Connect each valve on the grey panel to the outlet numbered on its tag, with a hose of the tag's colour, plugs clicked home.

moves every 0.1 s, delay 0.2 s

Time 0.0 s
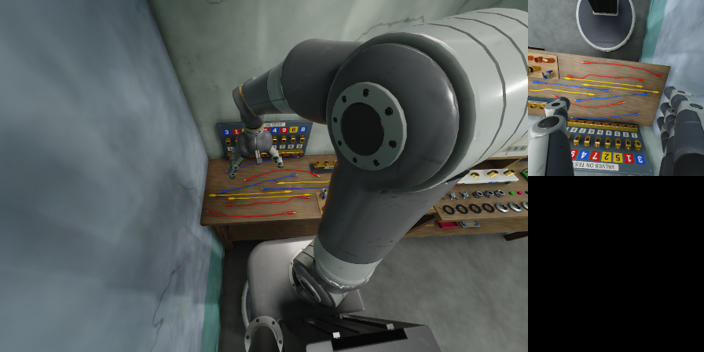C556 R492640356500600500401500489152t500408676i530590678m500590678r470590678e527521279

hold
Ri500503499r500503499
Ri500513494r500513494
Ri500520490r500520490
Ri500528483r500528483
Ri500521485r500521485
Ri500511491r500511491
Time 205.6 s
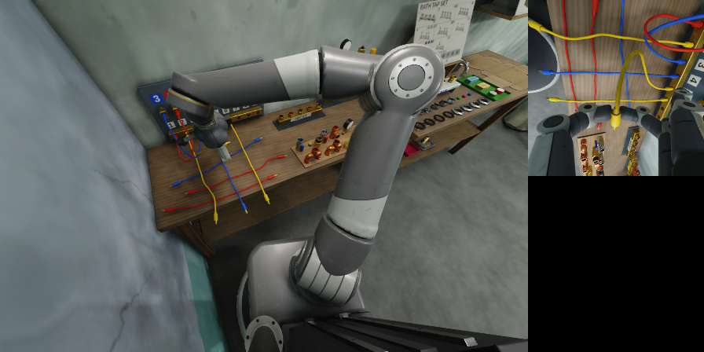C556 R460624367500594534451470582007t500483656i530602674m500514659r470597676e557546328

R483495517505472500500e508513511
R482495517505471500500e508515512
R482495517505471501500e509517513
R483495517505472502500e510519514
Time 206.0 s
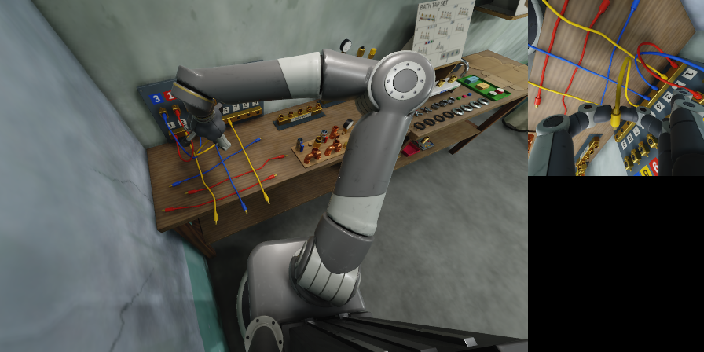C556 R452622374486592537421467551007t500483656i530602674m500514659r470597676e559550332

R483494518505472502500e509522515
R482494517504471503500e507525517
R482495517504471503500e505527518
R483495518504473503500e501527518
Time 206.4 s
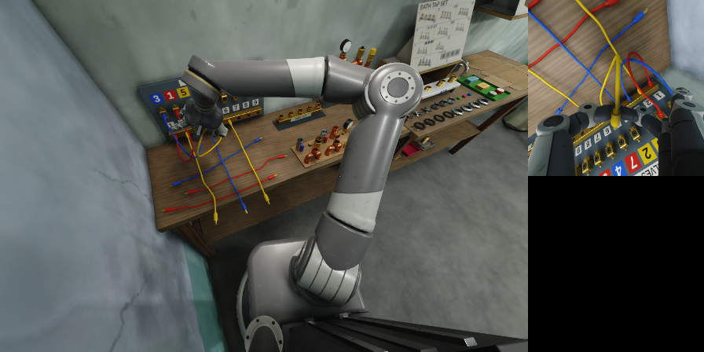C556 R443620382469589534407464510007t500483656i530602674m500514659r470597676e562558338

R483498520503477503500m500480488r500499500
R484503522502483503500
R486509524501491502500
R488512525501497501500t500510496r500498500
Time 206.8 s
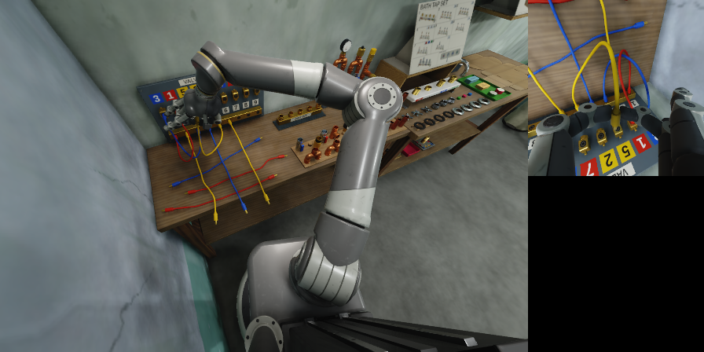C556 R435618390453586522413460470007t500483656i530602674m500514659r470597676e561570346

R490511520t500508497m500482489
R494508514500500500500t500509496m500481488
R498503506m500482489
Rt500505499i500504497m500487493r500499501
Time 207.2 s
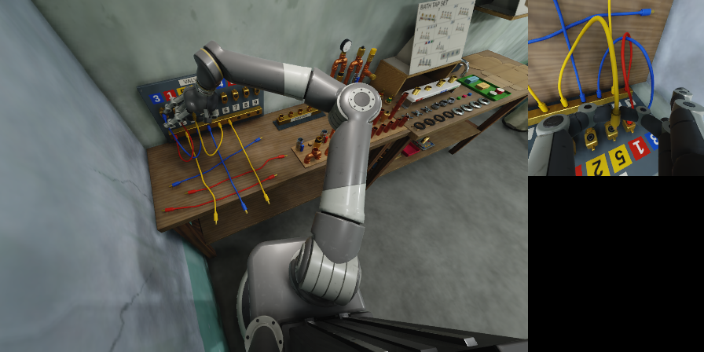C556 R430622400450585519417459463007t500483657i530602674m500514659r470594676e555575351

Rt500503500m500490495
Ri500505497
Rt500504499m500490494r500501500
Ri500506496
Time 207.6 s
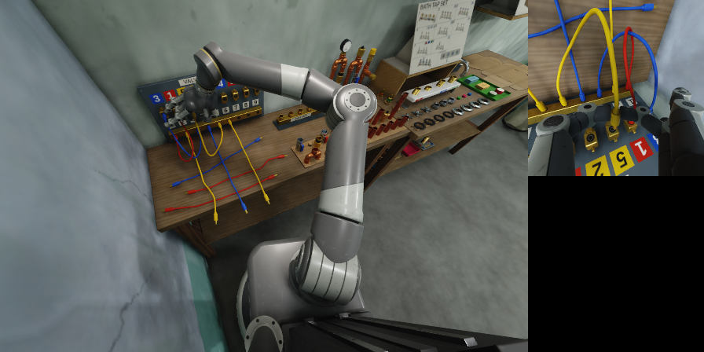C556 R429623402450585519417459462008t500482657i530601675m500514660r470593677e554576351

hold
hold
R496502507498500499500e491507505
R492504514496499498500e481509508
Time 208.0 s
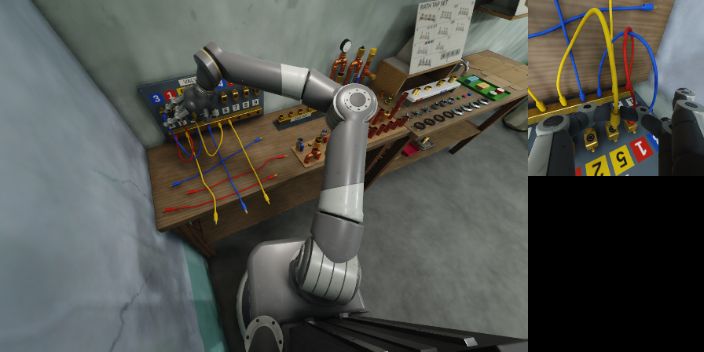C556 R429623402450585519417459462008t500482658i530604673m500514660r470595677e554576351

R489507521494498498500
R488506524494498498500
R489507521496499498500t500506498m500488493
R490507515498500499500t500505498m500489493
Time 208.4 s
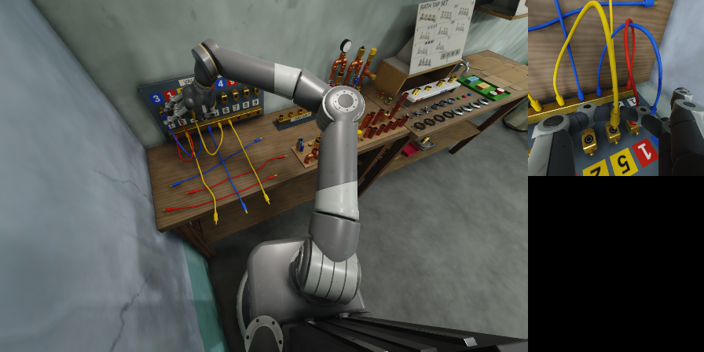C556 R426625407452587513416459463008t500482658i530602674m500514660r470595677e547579354

R492505511t500504498m500490494
R494504509
R495503507
R497502505
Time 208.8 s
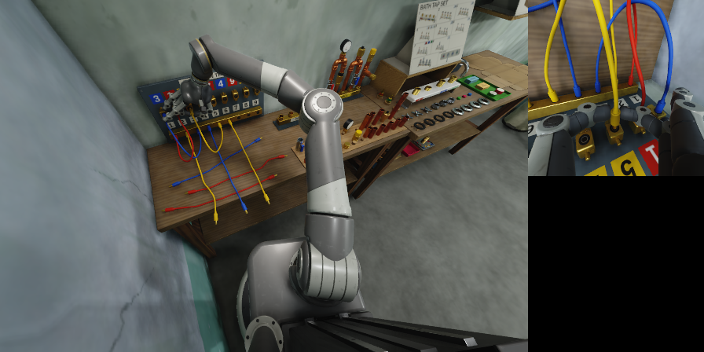C556 R422628414454588508416459464008t500482658i530602674m500514660r470595677e536582356

R498500505
R498499506
R497499507t500506498m500488493
R498500508t500507498m500486492
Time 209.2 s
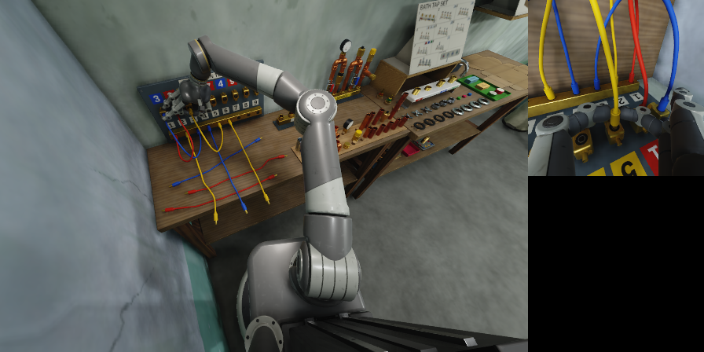C556 R420629417454588508416459464008t500482657i530602674m500514659r470595677e533583357

Rt500508497m500484491
Rt500509496m500483489
Rt500511495m500481488
Rm500480487
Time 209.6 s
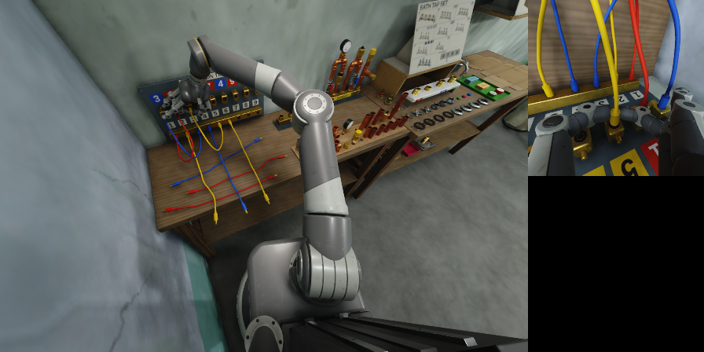C556 R419629418454588509416459465008t500482657i530602674m500513659r470595677e532583357

hold
R498500505
R498500507
R497500509
R496500511t500512494m500482489
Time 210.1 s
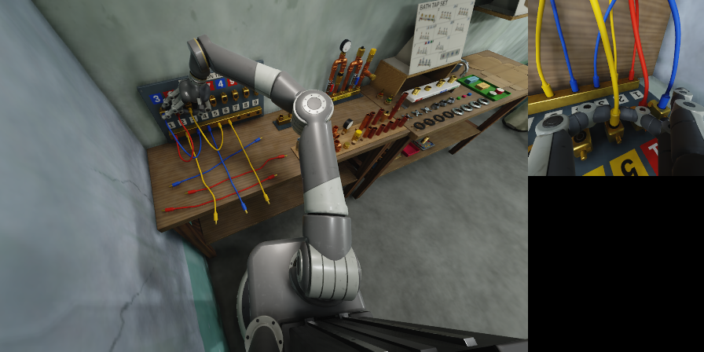C556 R419629419453588509416459465007t500482657i530602674m500513659r470595677e531583357

R496500512
R496500513
hold
hold
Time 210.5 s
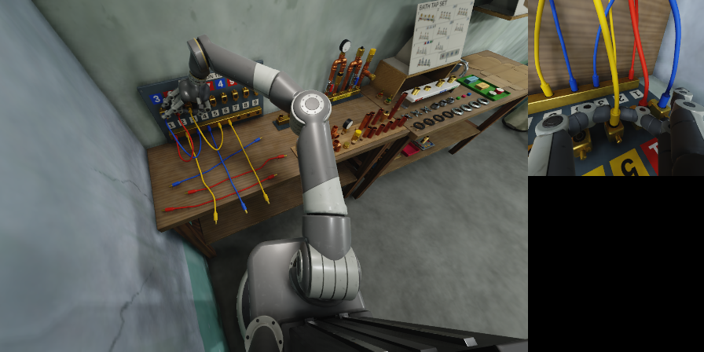C556 R418629420453588508416459465007t500482656i530602674m500513659r470595676e530583357

hold
hold
R498499508
R498499506
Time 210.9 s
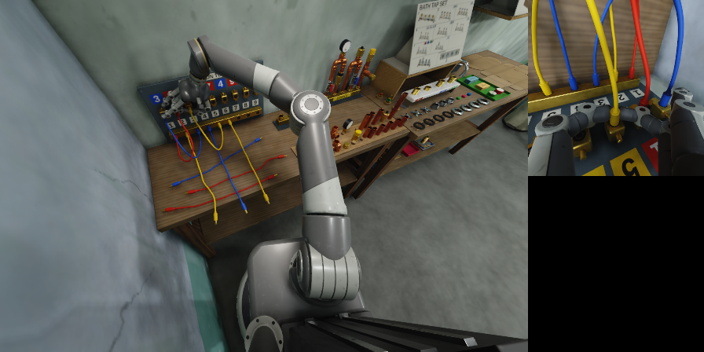C556 R418629420453588509416458465007t500482656i530602674m500512659r470596676e530584357

R499500504
R500500503e496503501
R499500504
R498500507
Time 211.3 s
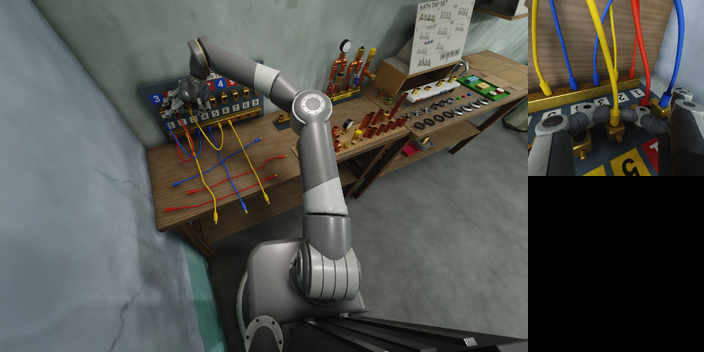C556 R419629420453588509416459465007t500482657i530602674m500513659r470596676e531583357

R498500509
R497499510500500499500
hold
hold
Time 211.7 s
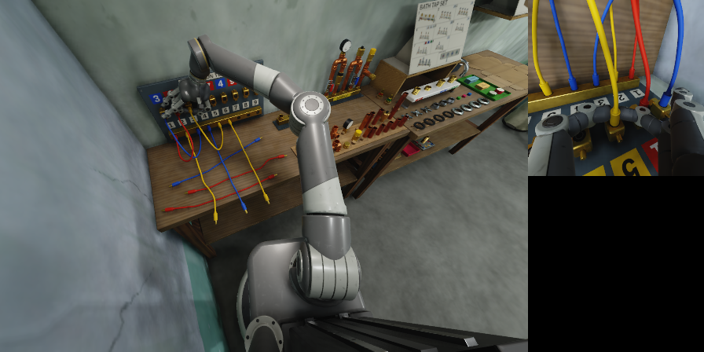C556 R418629420453588508416458465007t500482656i530602674m500513659r470596676e530584358

R499499505t500509496i500504497m500486493
R499499502t500503499i500502499m500495498r500499500
R499499501t500499500i500501500m500501500r500501500
Rt500498500m500502500r500501500
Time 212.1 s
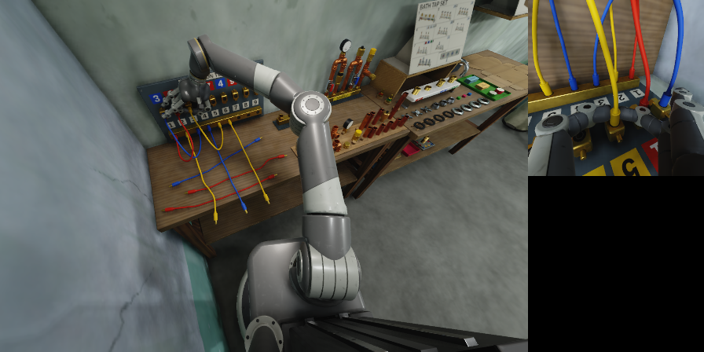C556 R419629420453588509416459465007t500482657i530602674m500513659r470596676e530584357

R499500502t500497500m500503500
Rt500496499i500499500m500503499r500499500
Rt500495500i500511493m500506500r500512493
Ri500514491r500516491
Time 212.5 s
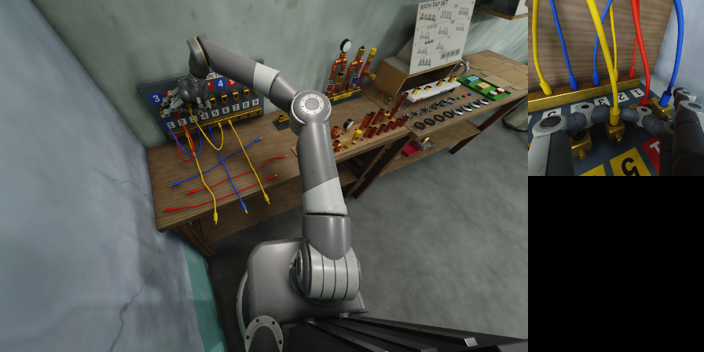C556 R419629420453588509416459465013t500479657i530602674m500515659r470597676e530584357

R500500499t500498501i500513491m500505501r500526483
R502498496t500498501i500508494m500504501r500517487
R505496491r500510491
R508492485i500505496r500505496
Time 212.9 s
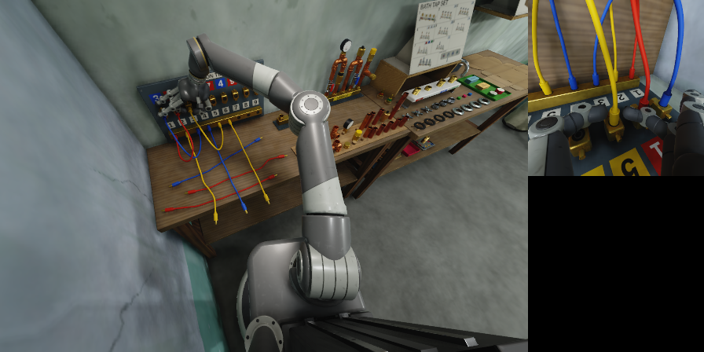C556 R419629419454588509416459465023t500475657i530614666m500521659r470618663e530584357

R511488479500500499500i500505495m500501500r500503497
R515479474500500498500i500505495m500501500e521482492
R518473471501502497500i500505496r500505496e522478489
R519476468500508496500i500506494r500503497e522474486
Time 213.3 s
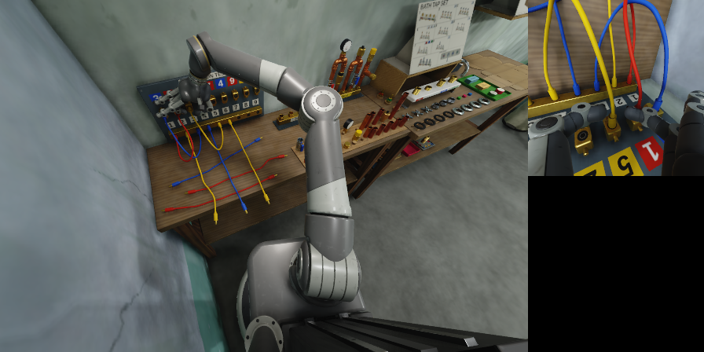C556 R423625412454589509415460465026t500474658i530619662m500523660r470620662e536580355

R517484465499514496500e521472483
R515493463498521497500r500505496e519473482
R514500461498527497500i500503497r500503497e514474481
R513503460497529498500i500503497
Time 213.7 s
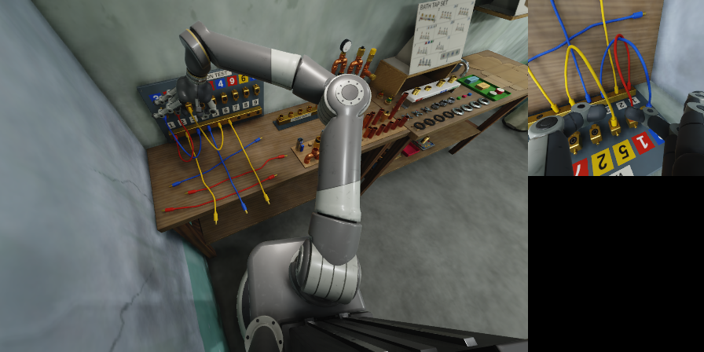C556 R430616398461591516409464479027t500473658i530620661m500524660r470618663e546569349

R512503461497529498500i500503497r500505496
R512504462497529498500i500503497r500503497
R511505463497529499500i500503497e496479483
R510508467496529500500r500505496e492484486
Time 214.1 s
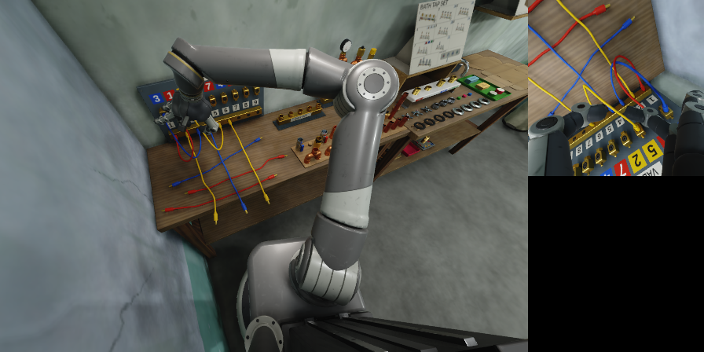C556 R436617380473592528408467522027t500473658i530617663m500524660r470619662e551557340

R509510470496529500500i500505496r500504497e488485488
R507511471497529500500i500506495e485487490
R507512472497529500500i500505496r500505496e484489491
R508513473496529500500i500505496r500504496e484491492
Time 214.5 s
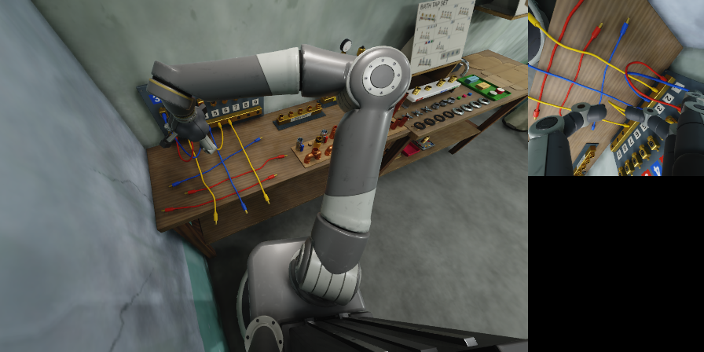C556 R441621366487594533427469561027t500473658i530617664m500524660r470620661e548549333

R508513473496529501500i500505496e485493494
R507512472497529501500i500505496r500504497e486495496
R507512472498529501500e487496497
R507512472498529502500r500503497e489497498
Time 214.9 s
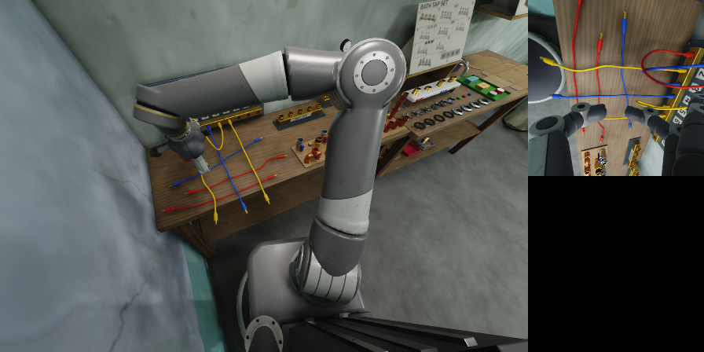C556 R445627354501595531462472588027t500473658i530622659m500524660r470621660e542544330

R507512473498529502500i500502498e490499499
R508512473498529502500e491500500
R507512473498529502500e493501502
R507512473498529503500e494502503
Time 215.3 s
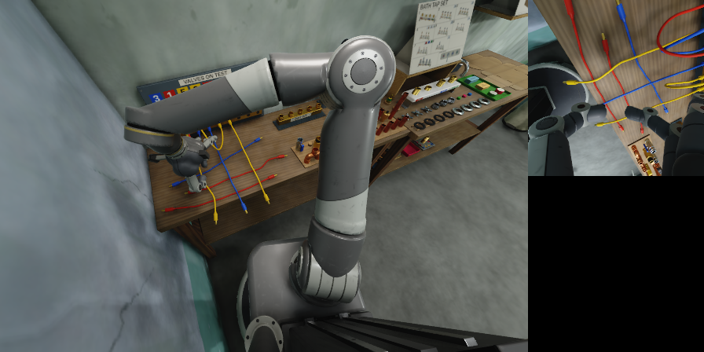C556 R448632341511596526505473596027t500473658i530623659m500524660r470625657e537543328

R506514474498529503500e495503504
R505517478499529503500e494505506
R504519481500529503500e494508508
R502520483500529503500
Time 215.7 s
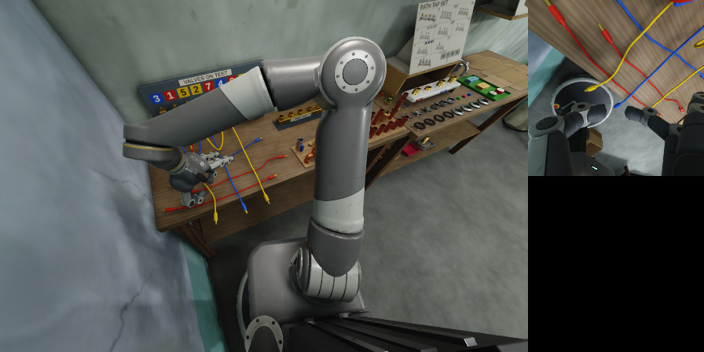C556 R451638329517597517548477584027t500473658i530623659m500524660r470625657e534544329

R502522483500529503500
R502522484500529503500
R502522485501528502500e495510510
R502525487501523502500e494513512
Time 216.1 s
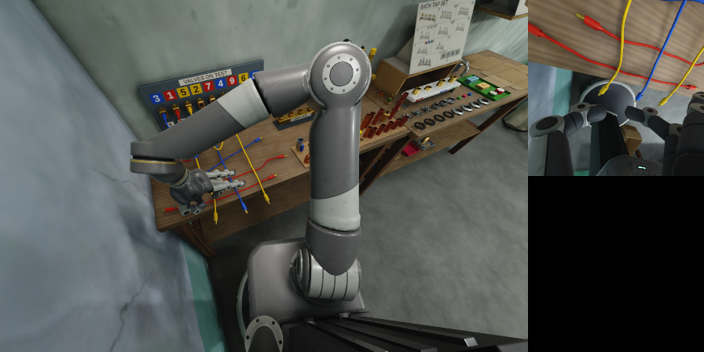C556 R452648321519598510581479555027t500473658i530623659m500524660r470625657e531547333

R501527490500518502500e493513512
R501524494500510501500e494510510
R500518498500503501500
R500509500
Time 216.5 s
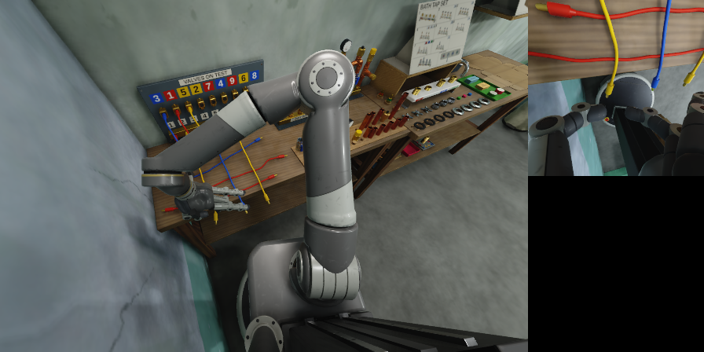C556 R453659316519598505595480525027t500473658i530623659m500524660r470625657e528552337

hold
R500500500
hold
hold
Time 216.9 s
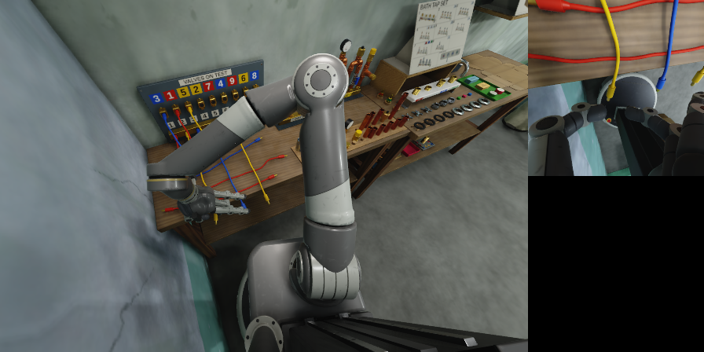C556 R453663316518598505595481524027t500473658i530623659m500524660r470625657e526554339

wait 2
R498510503502496501500
R497520505503493502500
R496524507503493502500
R497524509503494502500e493511508
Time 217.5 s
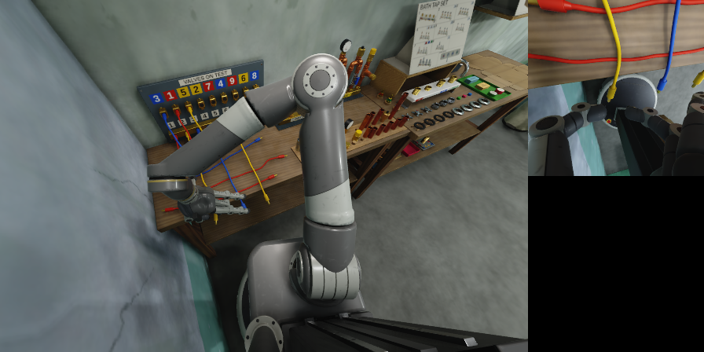C556 R452665317517598506595482527027t500473658i530623659m500524660r470625657e525554339

R499519508
R500513507
hold
R500501501
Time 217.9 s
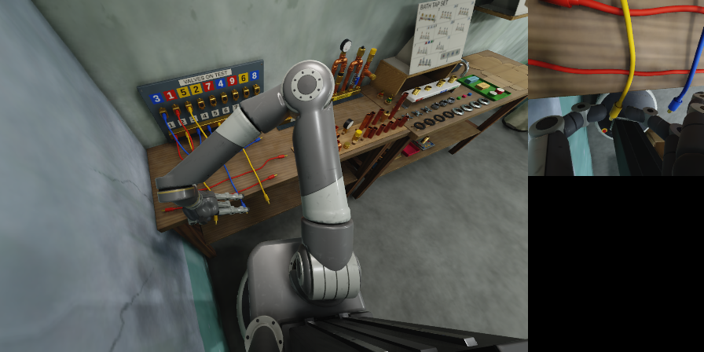C556 R451675320515598511592482534027t500473658i530623659m500524660r470625657e522558342

hold
hold
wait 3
R500501500498500499500t500505500i500502498m500495500
R501501499497500499500
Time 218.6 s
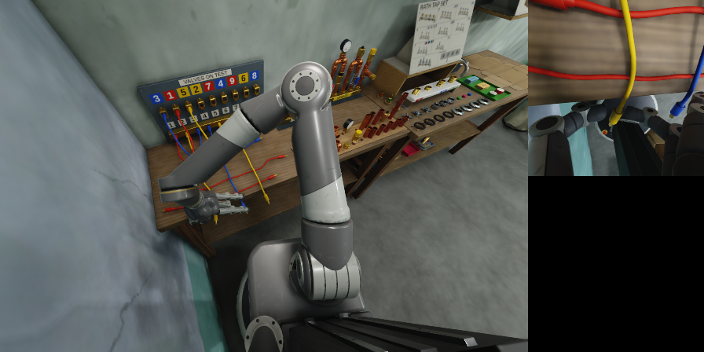C556 R451676321514598511593483534027t500473658i530623659m500524660r470625657e522559343

R501501500498500499500m500495500
Rt500503500m500495500
Rt500503500m500495500
Rt500503500m500495500
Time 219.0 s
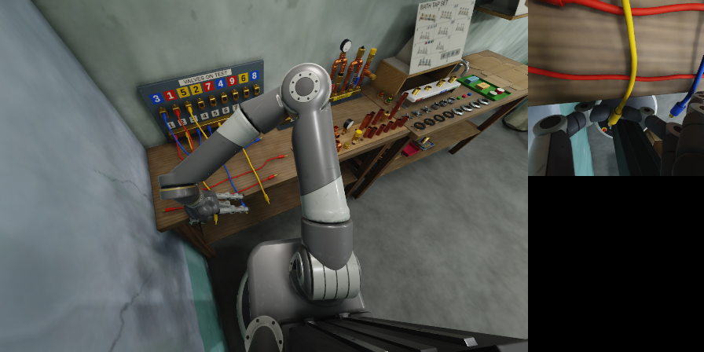C556 R451677321516598508592482534018t500478658i530622659m500519660r470625657e522560343

Rt500499500m500499500
R500499500t500504498i500501499m500492496r500497503
R500496500t500510495i500497502m500484491r500493506
R500492500t500514493i500493505m500479488r500493506
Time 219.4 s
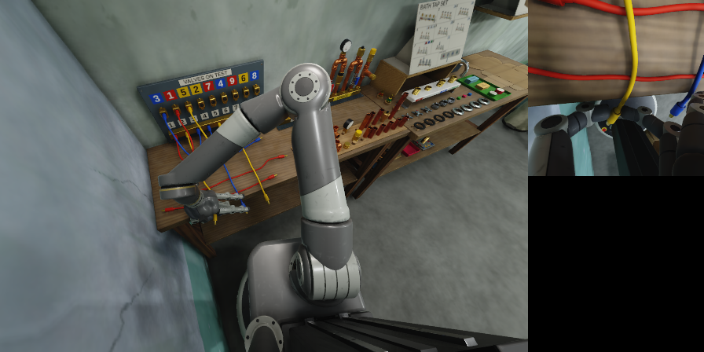C556 R451677321516598508592482534014t500479658i530622659m500516661r470625657e522560343

R500485500t500513493i500492506r500492506
R500477500500499500500t500513493i500495504r500492506
R501466502499494499500i500498501r500492506e514485490
R502458505499488498500r500492505e517483487
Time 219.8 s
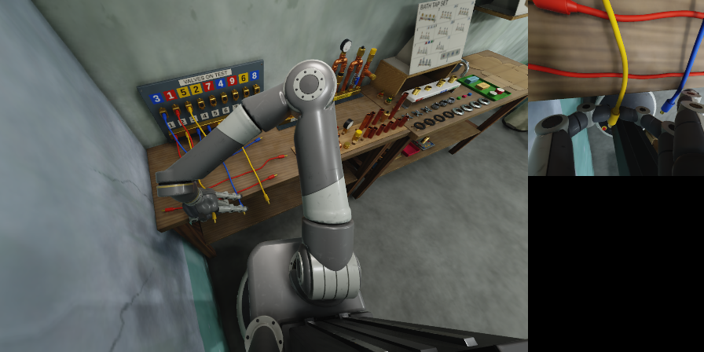C556 R451671321516598508592482534009t500481657i530610669m500513659r470616664e523558342

R503454509498481497500i500499500r500492505e517480483
R504451511498475496500i500495503r500492505e517479481
R504451512498472496500i500493504r500492505e516480480
R504451512499471495500e514481479
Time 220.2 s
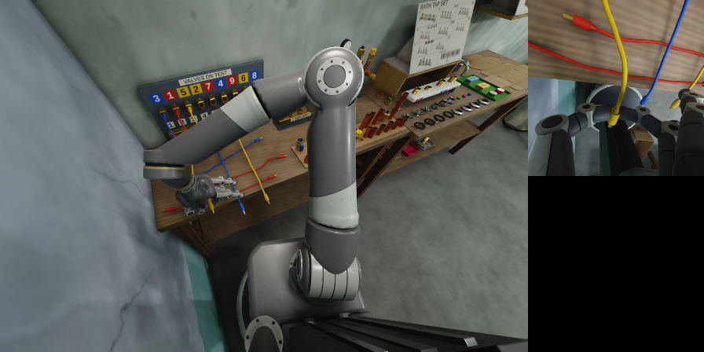C556 R452652324516598510582481555008t500481657i530608670m500513659r470606671e530550336

R504453513500471495500i500495503e512483480
R503458514500472495500i500496502e510486482
R502471517500472495500e507490487
R501484520501471495500e505495493
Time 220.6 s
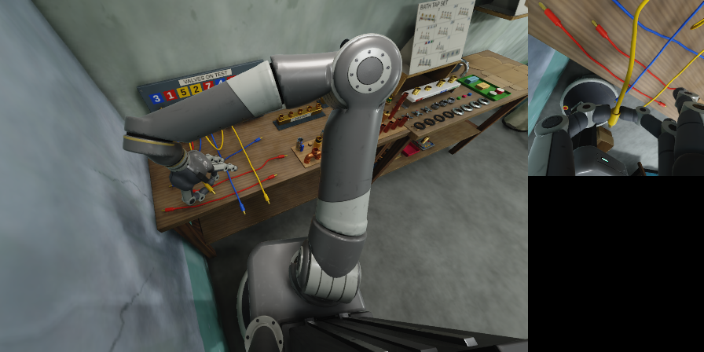C556 R454631330516597516549478584008t500481657i530601674m500513659r470600675e538542327

R499493523502471495500i500498501m500481489e504499498
R499498523502472496500e505501501
R499500524503472496500e508502502
R499500525504471496500e510503503
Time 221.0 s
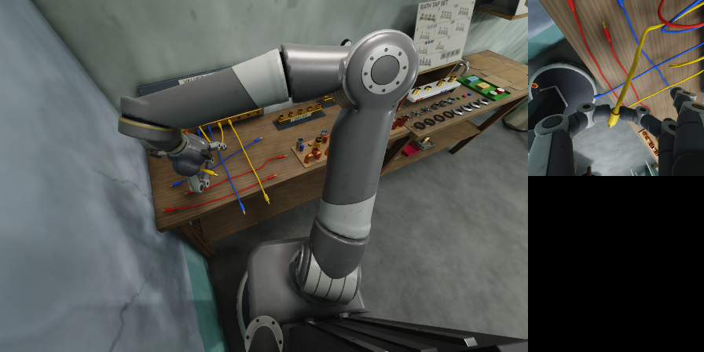C556 R454625339514596524507475596008t500481657i530598675m500513659r470599675e541539324

R499499524504471497500
R499498523503472498500
R499497523503472498500
R499496524504472498500e520509506
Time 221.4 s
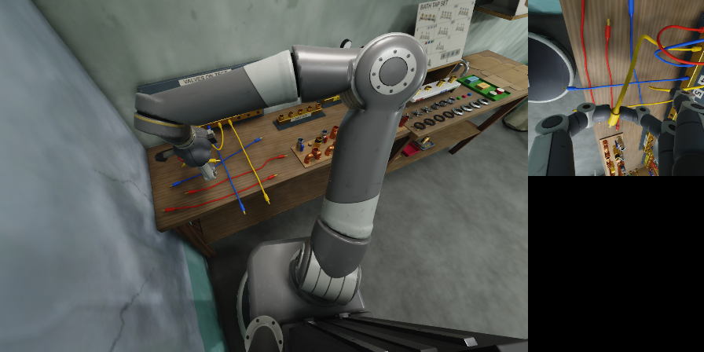C556 R453625350506594534463471588008t500481657i530598676m500513659r470599675e545541325

R499495523505472499500e524512507
R500495524505472500500
R499495524504472500500
R498495526504472500500
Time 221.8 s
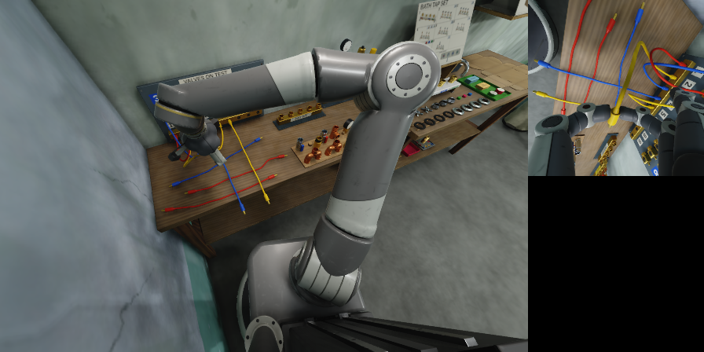C556 R452622360492592539429468563008t500481657i530598676m500513659r470599675e554544327

R497495529504472501500
R496495532504472502500e522527516
R495495534504471502500e519530519
R494495536504471502500e515531519
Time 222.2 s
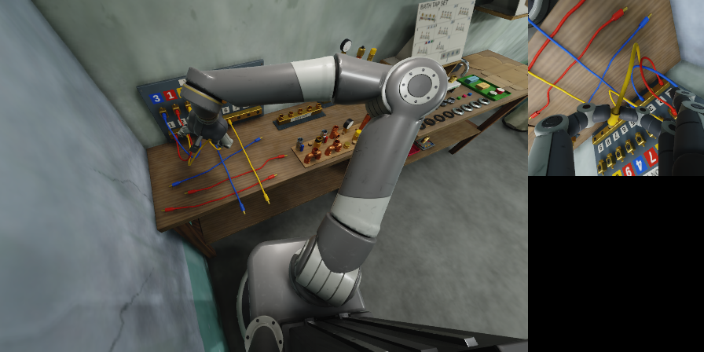C556 R451620373475589537410465525008t500481657i530597676m500513659r470599675e564551331

R493494536504472503500e510532519
R493495536503473503500e505532520
R493499534503478503500e497528519
R491504533502483502500e491523517
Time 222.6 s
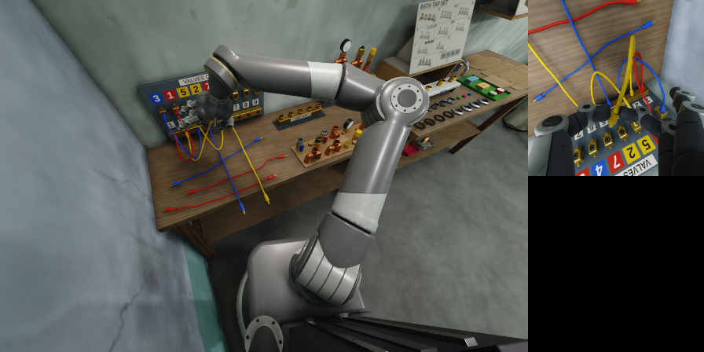C556 R448618388457586527410461482008t500481657i530597676m500513659r470599675e571565339

R489509530501491501500e486517515
R489512527501497501500e485512513
R491510520e488508509
R495507513e492505505
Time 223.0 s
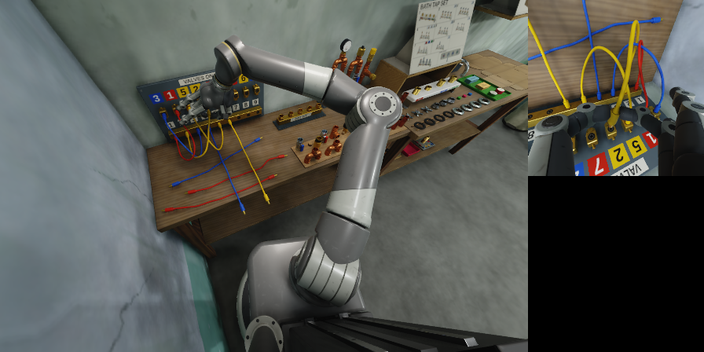C556 R443620402451585518416459463008t500481657i530597676m500513659r470599675e567576347

R497503506e496502502
Re499500500
hold
hold
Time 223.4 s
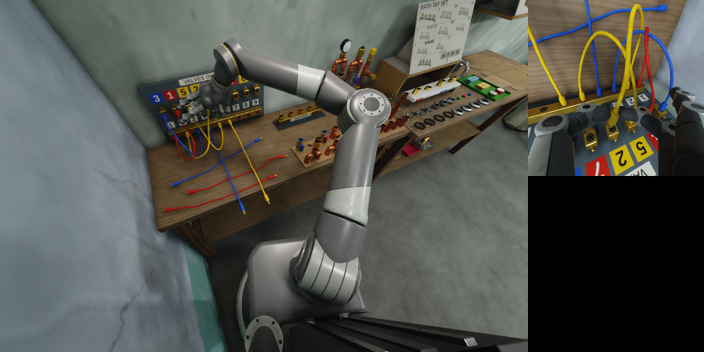C556 R441623407450585519417459462008t500481657i530597676m500513659r470599675e563578350

hold
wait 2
R497502506500497499500
R494504514499493499500
R490506520499489499500
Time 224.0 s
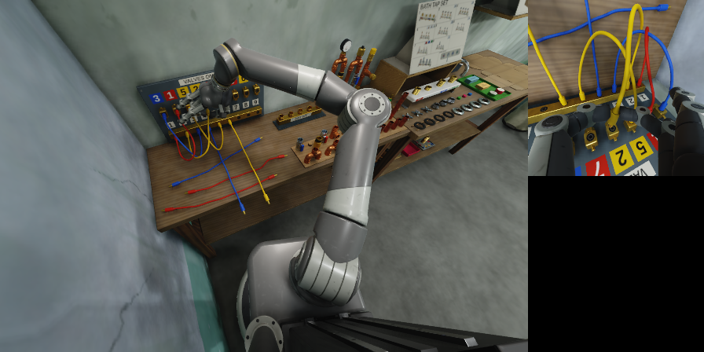C556 R441623407450585519417459462008t500481657i530597676m500513659r470599675e563578350

R489507523499488499500
R489507520499492500500
R490506515500497500500e482510507
R492505510
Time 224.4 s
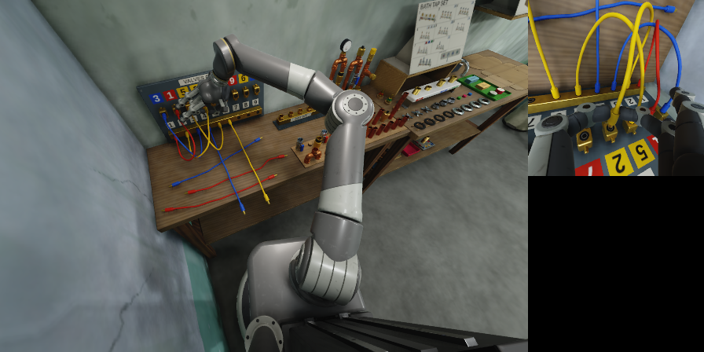C556 R437625415449586510422460451008t500481657i530597676m500513659r470599675e554582354

R493504507501500500500
R495503506
R497501506
R497500505
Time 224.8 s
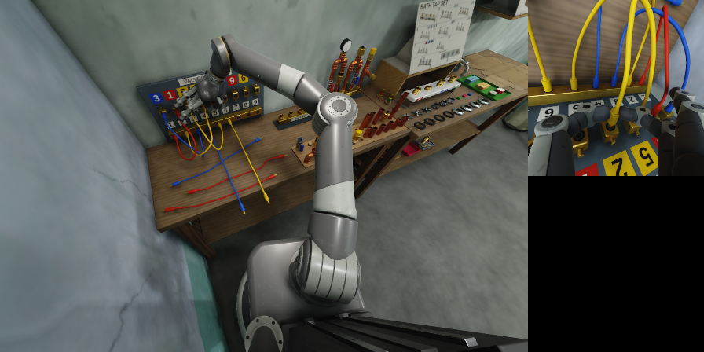C556 R434628420449586508424460449008t500481657i530597676m500513659r470599675e547585356

R497500505
R499499506
R499499507
hold
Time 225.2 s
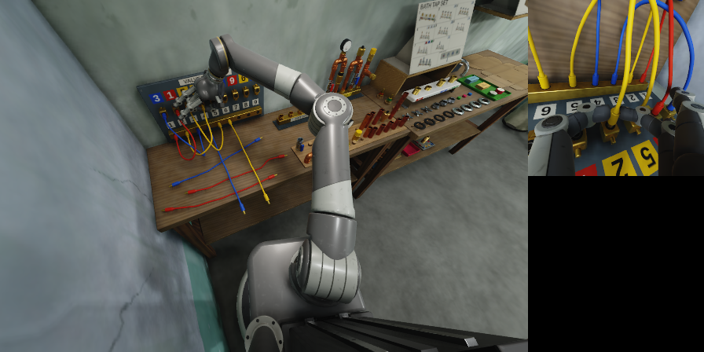C556 R432628422449586509424460449008t500481657i530597676m500513659r470599675e544585357

R499500503
hold
hold
R499499504
